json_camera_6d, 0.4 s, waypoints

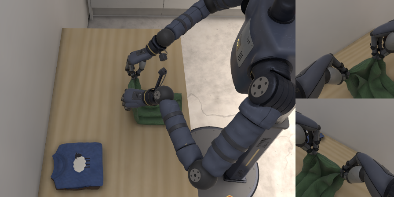R -58 -97 1466, -14 73 67, -98 -4 -18, 0, tips 13 41 125, 21 51 126, 3 53 127, -12 47 122, -28 49 110. L -66 8 1391, -13 29 95, 97 23 7, 0, tips 14 -42 125, 22 -47 125, 4 -54 127, -13 -47 122, -28 -49 110. Base. Camera 1327, 4 -54 -84
{"right": {"position": [-0.058, -0.097, 1.466], "rotation": [0.105, 0.681, -0.725, -0.984, -0.036, -0.175], "gripper": 0.000, "thumb": [0.013, 0.041, 0.125], "index": [0.021, 0.051, 0.126], "middle": [0.003, 0.053, 0.127], "ring": [-0.012, 0.047, 0.122], "little": [-0.028, 0.049, 0.110]}, "left": {"position": [-0.066, 0.008, 1.391], "rotation": [0.197, -0.931, 0.308, 0.972, 0.228, 0.066], "gripper": 0.000, "thumb": [0.014, -0.042, 0.125], "index": [0.022, -0.047, 0.125], "middle": [0.004, -0.054, 0.127], "ring": [-0.013, -0.047, 0.122], "little": [-0.028, -0.049, 0.110]}, "base": [0.000, 0.000, 0.000]}

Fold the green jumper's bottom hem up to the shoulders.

{"right": {"position": [-0.024, -0.100, 1.459], "rotation": [0.105, 0.680, -0.726, -0.977, -0.065, -0.202], "gripper": 0.000, "thumb": [0.016, 0.058, 0.119], "index": [0.020, 0.041, 0.122], "middle": [0.004, 0.046, 0.124], "ring": [-0.012, 0.047, 0.122], "little": [-0.028, 0.050, 0.110]}, "left": {"position": [-0.030, 0.005, 1.384], "rotation": [0.197, -0.930, 0.310, 0.965, 0.239, 0.104], "gripper": 0.000, "thumb": [0.016, -0.057, 0.119], "index": [0.020, -0.039, 0.121], "middle": [0.005, -0.047, 0.123], "ring": [-0.013, -0.047, 0.122], "little": [-0.028, -0.049, 0.110]}, "base": [0.000, 0.000, 0.000]}
